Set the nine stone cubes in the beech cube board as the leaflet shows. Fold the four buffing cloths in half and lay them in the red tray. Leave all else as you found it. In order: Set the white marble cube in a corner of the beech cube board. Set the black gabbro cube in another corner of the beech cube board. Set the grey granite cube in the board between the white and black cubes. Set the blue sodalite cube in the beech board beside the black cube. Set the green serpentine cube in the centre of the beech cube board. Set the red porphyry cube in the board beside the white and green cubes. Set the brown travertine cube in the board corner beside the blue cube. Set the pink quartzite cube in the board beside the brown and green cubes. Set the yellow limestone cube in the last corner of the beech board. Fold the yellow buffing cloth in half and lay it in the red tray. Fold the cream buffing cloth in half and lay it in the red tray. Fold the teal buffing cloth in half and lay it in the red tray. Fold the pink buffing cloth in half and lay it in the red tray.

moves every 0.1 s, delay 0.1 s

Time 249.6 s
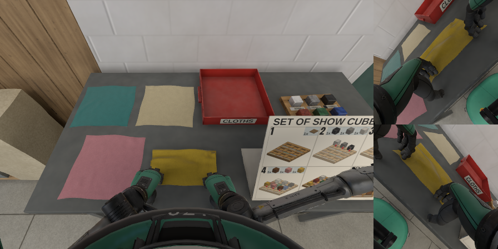C554 R518647286501600500474500597050t515514624i521578625m504580625r488580622l473581609e601562277 L474647289500600500475500403049t515486624i521424625m504420625r488420622l472418609e407585206 E500554

R501489508e504490503 L500492504500500499500
R502488514501499501500e504488504 L501489511i500498500m499499500
R502491519e504489503 L501490515501500500500m500497500
R501494523501500500500e502491504 L502493519
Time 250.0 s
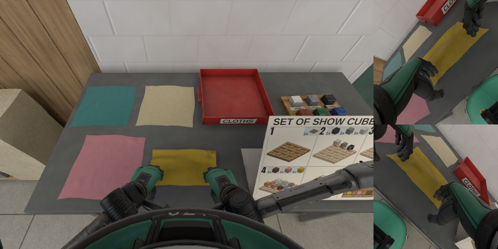C554 R518643289499600501473499596050t515514624i521579625m504580625r488580622l473581609e602559278 L474644290500600500475500403048t515486624i521421626m504424625r488420622l472418609e407585208 E500554

R500496525e500492505 L502495521501500499500m500498500
R499498521501500501500e499494504 L501498518501500499500
R499499516 L500499513
R499499508 L500499507
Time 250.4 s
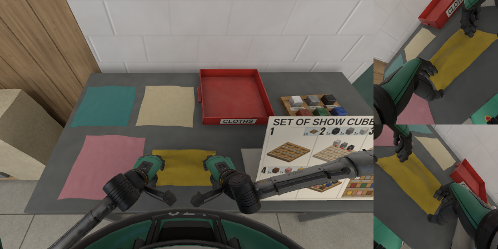C554 R519642300499600502473498596050t515514624i521579625m504580625r488580622l473582609e603556280 L475643299501600502475502403050t515486624i521421626m504421625r488420622l472418609e408588213 E500554

hold
hold
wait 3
R500501499
hold
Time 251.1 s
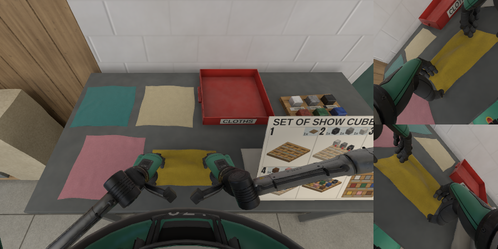C554 R518641301498600502473497596050t515514624i521579625m504580625r488580622l473582609e603555280 L475642300501600502475502403050t515486624i521421626m504421625r488420622l472418609e409589215 E500554

hold
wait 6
R500502501t500502500i500499500m500499500r500498500l500498500 L500502501t500497500i500502499m500501500r500503500l500503500
R499504502t501509499i499496500m500497499 L501504502501500500500t501488499i500507499m500503499
R498506502t500502500i500498500m500498500 L501506502t500496500i500502500m500501500r500502500
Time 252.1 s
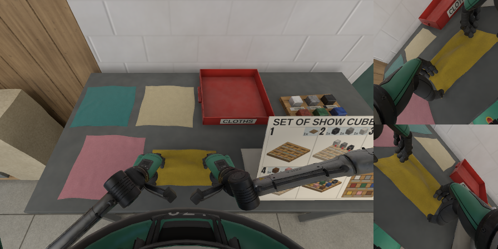C554 R518642301498600502473497596050t515514624i521579625m504580625r488580622l473581609e602556280 L475643301501600502475502403050t515486624i521421626m504421625r488420622l472418609e409589215 E500554

R498507502501500499500t500507499i500496500m500497500 L500508503t501487498i500507499m500505499
R498508502t500497500i500501500m500499500 L500508503501500500500t499505500i500498500m500500501
R497507502 L501507503
R498505502 L501505502t499508501
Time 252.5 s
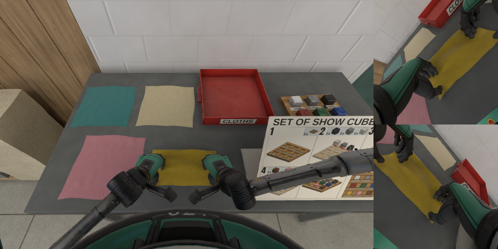C554 R518645302499600503473497596041t515520624i521575625m504577625r488578622l473580609e600558281 L475646302501600503475503403034t516475623i521427625m504424625r488423622l472421609e410590215 E500554

R499504501 L500504502
hold
R500501500
Lm500500499
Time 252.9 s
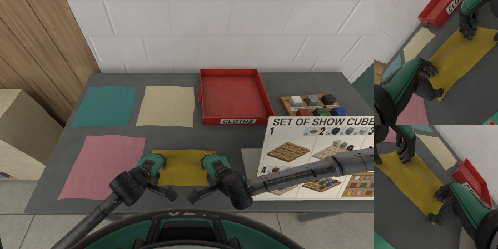C554 R517647303499600503473497596045t515517624i521577625m504576625r488578622l473580609e599559281 L476647303501600503475503403044t514483624i521423625m504423626r488423622l472421609e410590216 E500554

hold
R500501500t500502500i500498500m500498500r500497500l500498500 Lt501498500i500502500m500503499r500503500l500504500
Rt500508500i500492500m500492500r500491500l500492500 Lt501492500i500508500m500509500r500509500l500506500
Rt500504500i500498500m500499500r500494500l500494500 Lt501496500i500502500m500500501r500505500l500504500
Rt501516498i500493499m500497499r500496500l500495500 Lt501484498i500506499m500502500r500504500l501503500
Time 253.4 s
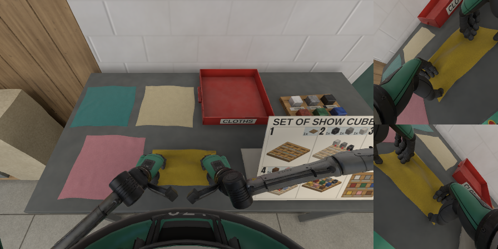C554 R517647303499600503473497596042t515517624i521574625m504574625r488574622l472577609e599559281 L476647303501600503475503403041t515482624i521426625m504427625r488426622l472424609e410590216 E500554

Rt503527493i500489497m500495498r500497500l500497500 Lt503472493i500511497m500504498r500502500l501504500
Rt503529492i500487497m500493498 Lt503470491i500513497m500507498
Rt502520494i500489498m500492499r500495500l500496500 L500501501501500500500t502479493i500511498m500507499r500504500l500504500
Ri500493499m500494500r500495500l500495500 Li500507499m500506499r500505500l500505500
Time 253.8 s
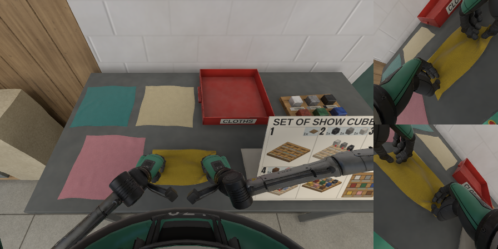C554 R517647303499600503473497596008t517542619i521562623m504568623r488569622l472571609e599559281 L475648303501600503475503403008t517458619i521438623m504432624r488431622l473429609e410590215 E500554

Ri499494499m500494500r500494500l500494500 Li500506499m500506499r500506500l500505500
Rt500501501r500494500l500494500 Lt498518508i500493503m500497502r500501500l500501500
Rt499496503i500497500m500499501l500495500 Lt498521507m500496502r500498500l500498500
Rt499493503i500498500r500496499l500496500 Li500493502
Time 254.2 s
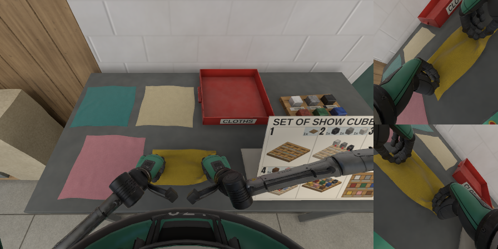C554 R517647303499600503473497596000t516547618i520560623m504560623r488562622l472564609e599559281 L476648303501600504475504403000t517454619i521441623m504437623r488436622l473434609e411590215 E500554

Rt499492503i500500501l500497500 Lt499510502i500495501
R500500500t499493503i500502501m500500501r500497500l500497500 L500500500t499508502i500496501
Rt500494502 Lt499508502
Lt500507501i500499500
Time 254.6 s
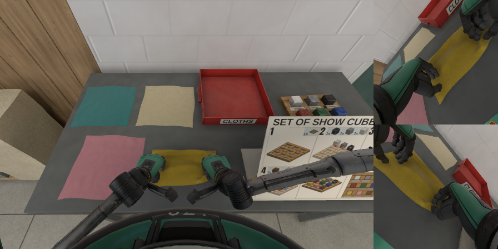C554 R517647303499600503473497596007t515538623i521559624m504561625r488558622l472559609e599559281 L476647303501600504475504403022t515470624i521433626m504433625r488433622l473432609e410590215 E500554

Rt500497501i500501501r500499500 Lt500507501i500501500
hold
Rt500498501 Li500501500
Rr500499500l500499500 Lt500506501
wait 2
Rt500504499i500497499m500498500 L500500499t500512500i500494499m500495500r500494500l500494500
Rt501513495i500492497m500495498 L500499499t500519500i500489500m500489501r500489500l500489500
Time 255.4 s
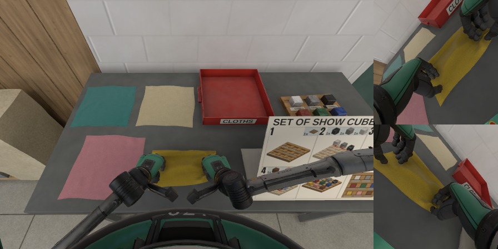C554 R517647303499600503473497596009t515536623i521560625m504561625r488555622l472558609e599559281 L476647303501600504475504403024t515473624i521434626m504433625r488433622l473432609e411590215 E500554

Rt503522491i500487495m500493497 L500497499501500500500t500523499i500486500m500486501r500486500l500486500
Rt503520491i500489496m500494498r500499500l501499500 L499496499t500518498m500490500l500491500
L499496499t500502500l500495500
Rt503516493i499488496m501497499 L500497499t500493501
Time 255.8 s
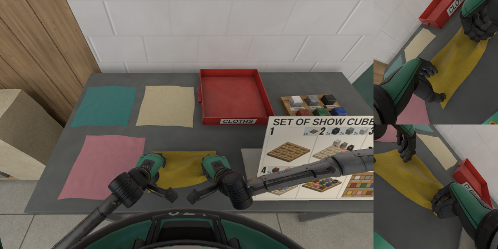C554 R517647303499600503473497596000t515545621i521557624m504555623r488555622l472557609e599559281 L476646303501600505475505403061t515496624i521420626m504420626r488420622l472418609e410590215 E500554

Rt503516493m501496499r500498500l500498500 L500498498501500499500t500491501
Ri498487495m500495498
Rt503517492i498486495r500498500l500498500 L500500498501500500500
Rm500494498 L500500497501500500500t500499500
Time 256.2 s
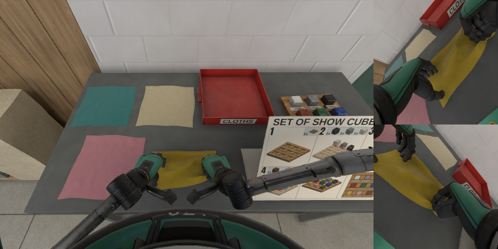C554 R517647303499600503473497596000t515546621i521557625m504555624r488553622l473555609e599559281 L475646302502600505475506403055t515489625i521419625m504418625r488418622l472416609e410589214 E500554

Rr500499500l500499500
Rr500499500l500499500 L500500498
Rt504518492i500486494m501494498l500499500
Rr500499500
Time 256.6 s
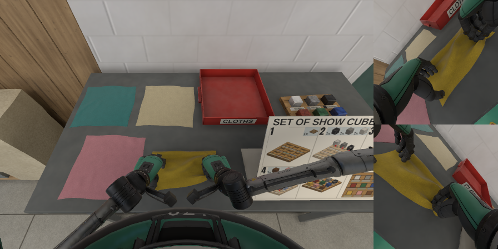C554 R517647303499600503473497596000t514546621i521556625m504555624r488552622l472554609e599559281 L475646301502600506475507403054t515488625i521419625m504418625r488418622l472416609e410589213 E500554

Rl500499500 L500500500501500500500
Rt503518491i498485494m500493497r500499500l500499500
hold
Rr500499500l500499500
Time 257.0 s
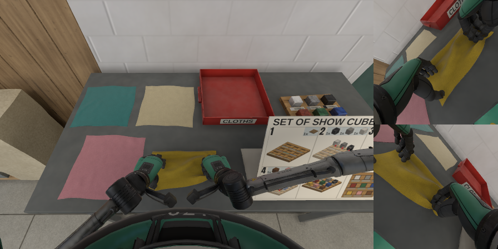C554 R517647303499600503473497596000t516548621i523556625m504555625r488551622l472553609e599559281 L475646301502600507475507404054t515488625i521419625m504418625r488418622l472416609e409589212 E500554

Rm501493497 L500501501
L500502501
L500504501
L500504501499500500500
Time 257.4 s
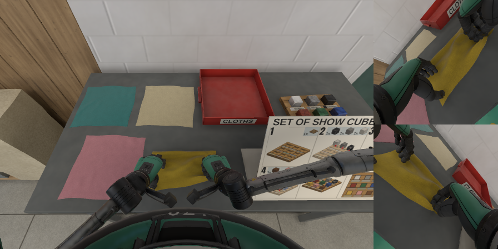C554 R517647303499600503473497596000t515549620i522555625m504554625r488550622l472552609e599559281 L475646301502600507475507404054t515488625i521419625m504418625r488418622l472416609e410589212 E500554

L500504501
L500504500
Lt500498500
hold
Lt501498500
hold
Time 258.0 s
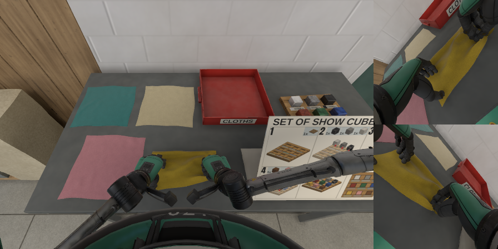C554 R517647303499600503473497596000t515549620i522555625m504554625r488550622l472552609e599559281 L475647301502600506475506403055t514488624i521419625m504418625r488418622l472416609e410589213 E500554

Lt501498500
hold
hold
Lt501497500
hold
Lt501496500i500502500m500502500r500502500l500503500
Lt501494500i500505500m500505500r500505500l500505500
Ll500505500
Li500504500m500504500r500504500l500503500
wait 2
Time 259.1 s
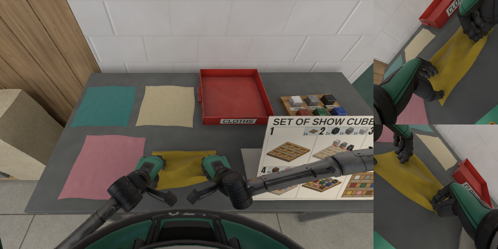C554 R517647303499600503473497596000t515549620i522555625m504554625r488550622l472552609e599559282 L475647301502600506475506403049t514488624i521424626m504424625r488424622l472421609e410589213 E500554

Lt501497500i500502500r500502500l500503500
Lt501488499i500506499m500503499r500506500l500506500
Lt501495500i500499500m500501500r500500499l501500500
Lt501491500i500503500m500502500r500502500l500501500
Lt502481498i500508499m500504500r500504500l500504500
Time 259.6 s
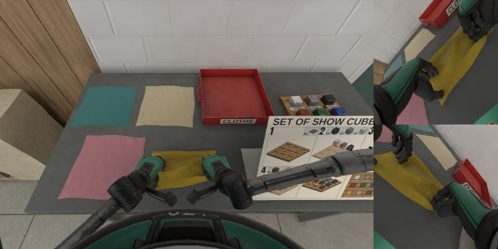C554 R517647303499600503473497596000t515549620i522555625m504554625r488550622l472552609e599559282 L475647301502600506475506403046t514487624i521427625m504426625r488427622l473425609e410589213 E500554

Lt501491500i500504500m500501500r500501500l500502500
Lt501495500i500495500m500497500r500496500l500496500
Lt501498500
hold
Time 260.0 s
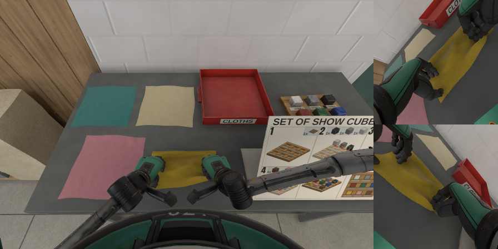C554 R517647303499600503473497596000t515549620i522555625m504554625r488550622l472552609e599559282 L475647301502600506475506403041t514483624i521428625m504426625r488426622l472424609e410589213 E500554

hold
hold
Lt501493500i500504500m500504500r500505500l500505500
hold
Lt501498500i500504500m500504500r500505500l500505500
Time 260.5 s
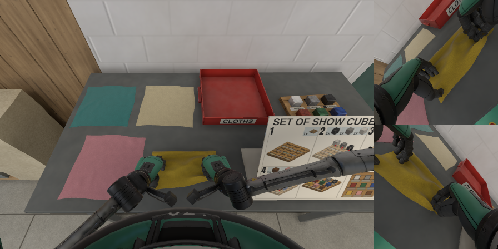C554 R517647303499600503473497596000t515549620i522555625m504554625r488550622l472552609e599559282 L475647301502600506475506403041t514483624i521427625m504426625r488427622l472425609e410589213 E500554

Lt501496499i501500500m500499500r500504500l500504500
Lt501487498i500504499m500501500
Lt500494500i500501500m500502500r500499500l501500500
Lt501492499i500502500m500502500r500502500l501502500
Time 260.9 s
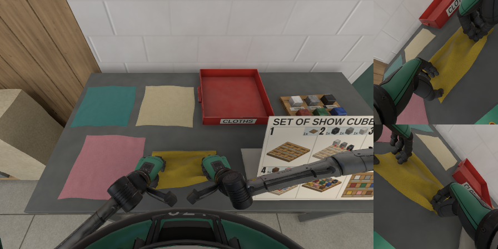C554 R517647303499600503473497596000t515549620i522555625m504554625r488550622l472552609e599559281 L475647301502600506475506403039t514483624i521430625m504428625r488432622l472429609e410589213 E500554

Lt502481497i500507499m500504499r500503500l500503500
Lt501495500i500500501m500500501r500501500l500501500
Lt501485497i500504499m500503499r500502500l500503500
Lt500500501i500496501m500500501r500497500l500497500
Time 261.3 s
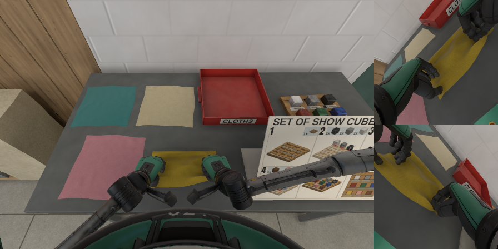C554 R517647303499600503473497596000t515549620i522555625m504554625r488550622l472552609e599559282 L475647301502600506475506403029t515476624i521434625m504431625r488433622l472431609e410589213 E500554

hold
hold
hold
hold
Lt500495500i500506500m500506500r500505500l500505500
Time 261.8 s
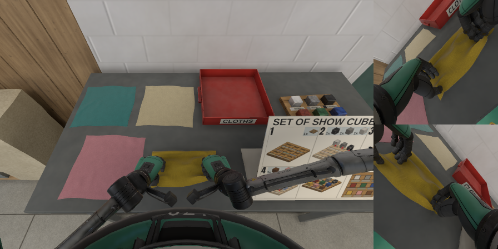C554 R517647303499600503473497596000t515549620i522555625m504554625r488550622l472552609e599559281 L475647301502600506475506404029t515475624i521431626m504431626r488431622l472429609e410589213 E500554

Lt501494499i500504499m500502499r500507500l500507500
Lt500498500i500502500m500502500r500502500l500501500
Lt501495499i500502499m500502499r500504500l500504500
Lt502485496i500508498m500505499r500505500l500505500
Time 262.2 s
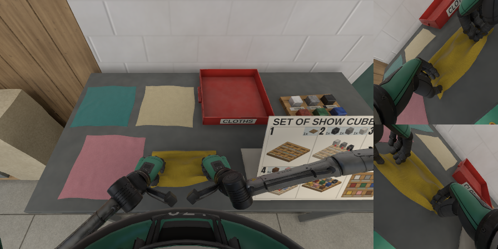C554 R517647303499600503473497596000t515549620i522555625m504554625r488550622l472552609e599559282 L476647301502600506475506403024t515474624i521435625m504434625r488435622l472433609e410589213 E500554

Lt500499500i499500500m500501500r500501500l500502500
Lt501489497i500503499m500502499r500502500l501502500
Lt500505502i500497502m500499501r500497500l500497500
Lt500497500i500502500m500501500r500503500l500503500
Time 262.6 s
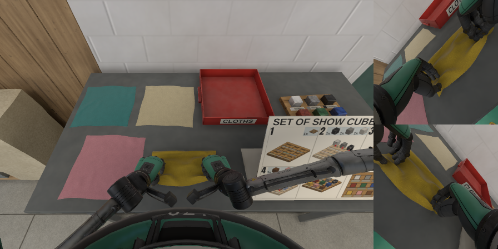C554 R517647303499600503473497596000t515549620i522555625m504554625r488550622l472552609e599559281 L475647301502600506475506403014t515467623i521439624m504437624r488439622l472437609e410589213 E500554

Lt501487496i500506498m500504499
Lt502482494i500510497m500506498r500505500l500505500
Lt501490497i500505499m500504499
Lt500501501i500500501m500501500
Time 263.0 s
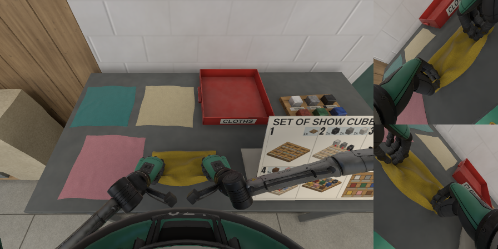C554 R517647303499600503473497596000t515549620i522555625m504554625r488550622l472552609e599559281 L475648301502600506475506403000t516457621i521443624m504441624r488442622l472440609e410589213 E500554

Lt499504502m500500501r500502499l500502500
Lt499504502i500499501
Lt500504502r500502500l501502500
Lr500502500
Lt500503501m500501500r500502500l500502500
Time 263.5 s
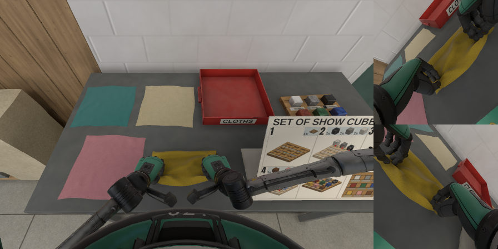C554 R517647303499600503473497596000t515549620i522555625m504554625r488550622l472552609e599559281 L475648301502600506475507403003t516461623i521443625m504441625r488445622l473443609e410589213 E500554

Lt500498500i500502500m500502500r500502500
Lt501489496i500507498m500505499
Lt502480491i499512495m500507497l500501500
Lt502479490i499513494m500507497r500502500l500502500
Li499513495
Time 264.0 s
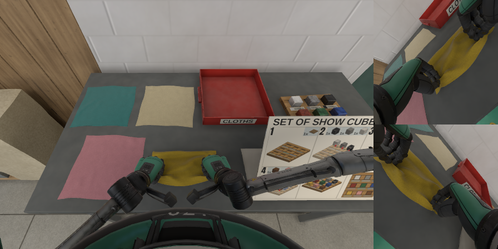C554 R517647303499600503473497596000t515549620i522555625m504554625r488550622l472552609e599559281 L475648301502600506475507403000t515456621i521444624m504446623r488447622l472445609e410589213 E500554

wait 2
Lt503481491i499514494m501505498r500501500l501501500
hold
Lm501506498
hold
R500499500 L500500500
R500498500 L500498500
R500496500 L500496500
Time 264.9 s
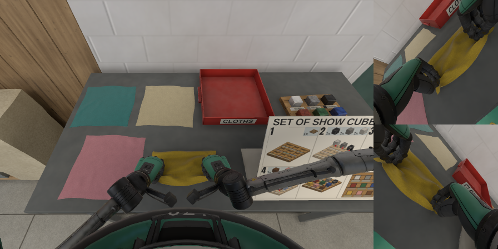C554 R517647303499600503473497596000t515549620i522555625m504554625r488550622l472552609e599559281 L475648301502600506475507403000t515456622i521444625m505447624r488449622l473447609e410589213 E500554

R500494500 L500494500
R500492500 L500493500
R500492500 L501492500
R500494501 L501493500
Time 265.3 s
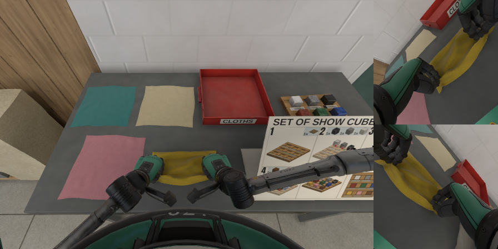C554 R517644303499600503473497596000t515549620i522555625m504554625r488550622l472552609e600558281 L475646301502600506475507403000t515456622i521444625m505447624r488449622l473447609e410589213 E500554

R500496501 L500496500
hold
hold
hold
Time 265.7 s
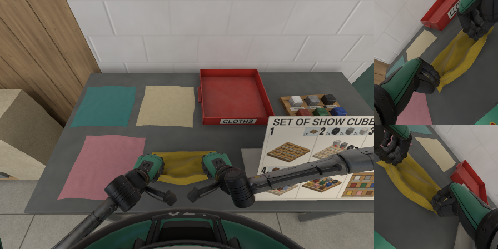C554 R517643303499600503473497596000t515549620i522555625m504554625r488550622l472552609e601557281 L475644301502600506475507403000t515456622i521444625m505447624r488449622l473447609e409589213 E500554

hold
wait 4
R500493501 L500493503
R500486504501500500500 L500486505501500500500
R500480507502500500500 L500480507501500501500
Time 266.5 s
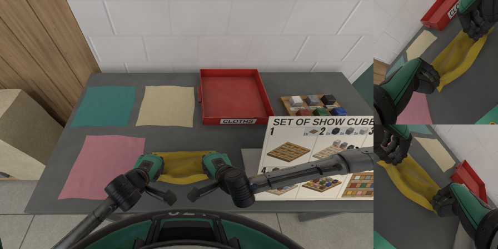C554 R517642303499600503473497596000t515549620i522555625m504554625r488550622l472552609e601557281 L475643302502600506475507403000t515456622i521444625m505447624r488449622l473447609e409589213 E500554

R500476508502500500500e502487504 L500476510
R500475510502500499500 L500475512501500501500
R500477512502500499500 L500476513
R499479513502500500500 L500477513501499500500
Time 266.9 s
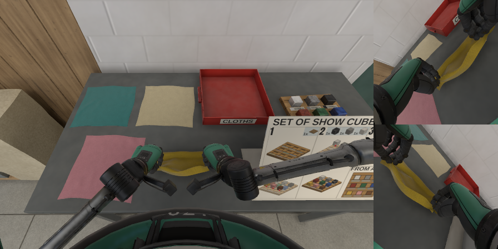C554 R517632307500600506473494596000t515549620i522555625m504554625r488550622l472552609e603551282 L475633306501600508475508404000t515456622i521444625m505447624r488449622l473447609e409590217 E500554

R499480513503500500500 L500479514502499500500
R500481515503500500500 L500480515502500501500
R500482517503500500500 L500481517503500501500
R500482519504500500500 L500482519503500500500
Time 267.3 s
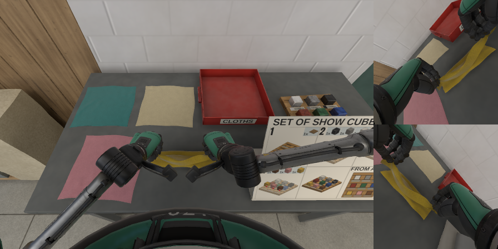C554 R517624312500600510473490596000t515549620i522555625m504554625r488550622l472552609e604548282 L475625311500600510475510404000t515456622i521444625m505447624r488449622l473447609e411592222 E500554

R500484520503500500500e500489504 L500483520503500500500
R500484522503500500500 L500484521504500500500
R500485522503501500500 L500484522504500500500
R500485522504501500500 L500484522503500499500
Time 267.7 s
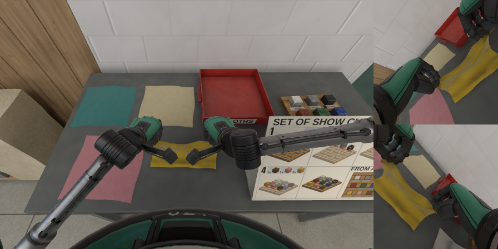C554 R517615322500599515473485595000t515549620i522555625m504554625r488550622l472552609e605543284 L475616321499599515475515404000t515456622i521444625m505447624r488449622l473447609e413594229 E500554

R499485522504500500500 L500485522503500499500
R500486522503500500500 L499485522504500500500
R500486522504500500500e498491504 L499485522504500500500
R500486522504500500500 L500485522504500500500
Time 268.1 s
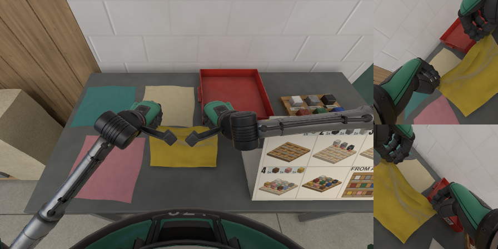C554 R517609332500598520474481595000t515549620i522555625m504554625r488550622l472552609e604541285 L475609331500598520475520405000t515456622i521444625m505447624r488449622l473447609e415595238 E500554

R499486521504500500500 L500486522504500500500
R500487522504500500500 L499487522504500500500
R500487523504500500500 L500486522504500500500
R500487522504500500500 L500486522505500500500
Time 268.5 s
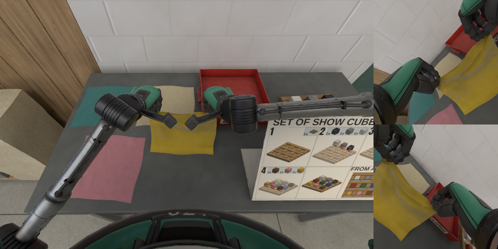C554 R516604340500597525474476593000t515549620i522555625m504554625r488550622l472552609e603538286 L475604340500597525475524406000t515456622i521444625m505447624r488449622l473447609e417595245 E500554

R500487522505500500500e497493504 L500486522505500500500
R500486521505500500500 L500486522504500500500
R500485521504500500500 L500486521504500500500
R500485521504500500500 L500485521505500500500
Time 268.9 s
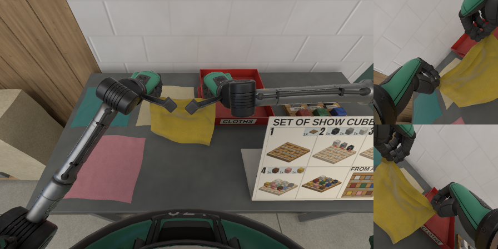C554 R516597351500595532474469591000t515549621i522554625m504554625r488550622l472552609e602535288 L475597351500595532475531408000t515456622i521444625m505447624r488449622l473447609e420594253 E500554

R500485520504500500500 L499484520505500500500
R500484519504500500500 L499483520504500500500
R500483519505500500500 L500483519504500500500
R500483519505500500500e496492504 L500483519505500500500
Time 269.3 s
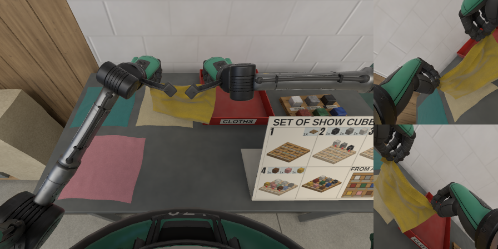C554 R516590360500593537474464589000t515549621i522554625m504554625r488550622l472552609e601533289 L475591360499593538475536410000t515456622i521444625m505447624r488449622l473447609e422592260 E500554

R499482518505500500500 L500482519505500500500
R500482518504500500500 L499481518505500500500
R500482518504500500500 L499481518505500500500
R500481518505500500500 L500481518504500499500
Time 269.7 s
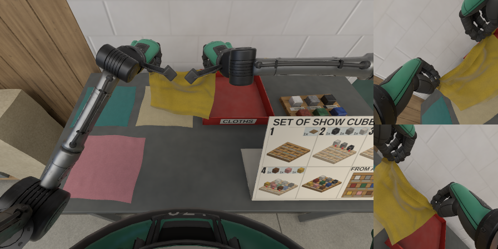C554 R516583369500590544474458587000t515549621i522554625m504554625r488550622l472552609e599530291 L475583369499590544475543413000t515456621i521444625m505447624r488449622l473447609e423589266 E500554

R500481517505500500500 L500481517504500499500
R500485513503500500500 L500484513504500500500
R500489509502500500500 L500489508
R500494504 L500494504
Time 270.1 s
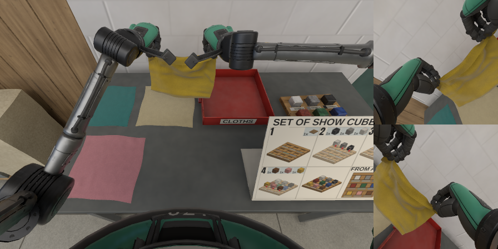C554 R516576376500587549474453584000t515549620i522554625m504554625r488550622l472552609e598529292 L475575376500587549475547415000t515456621i521444625m505447624r488449622l473447609e425586272 E500554

L500498501501500500500
hold
L500500499
hold
